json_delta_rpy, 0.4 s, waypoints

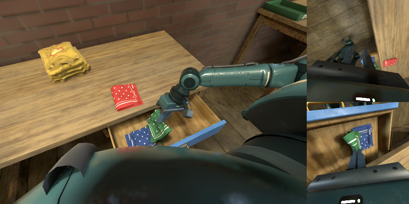R 344 -182 818, -2 47 -88, -3 88 47, 2. L 281 348 1094, 7 -5 -100, 83 -55 9, 29. Base. Head -25 52. Camera 97 -32 1306, 56 -26 -79, -42 -91 0

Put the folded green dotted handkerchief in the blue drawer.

{"right": {"position": {"x": -1.0, "y": -59.4, "z": -42.8}, "rotation": {"roll": 5.6, "pitch": 0.1, "yaw": -0.7}, "grip": 0.00}}
